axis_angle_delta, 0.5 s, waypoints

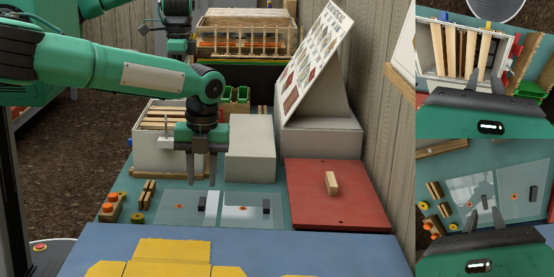R 556 -380 851, -1 1 -100, 100 -1 -1, 34. L 465 -17 961, 1 0 -100, 0 100 0, 28. Base. Camera 652 -1400 1344, -8 93 -36, 100 8 0

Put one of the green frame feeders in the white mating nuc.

right position: 0.1 0.1 0.0; rotation: -0.82 0.58 0.01 0.1
left position: 5.3 10.7 -0.7; rotation: 0.09 0.83 0.55 0.2; gripper: 9.0
base: 0.0 0.0 0.0
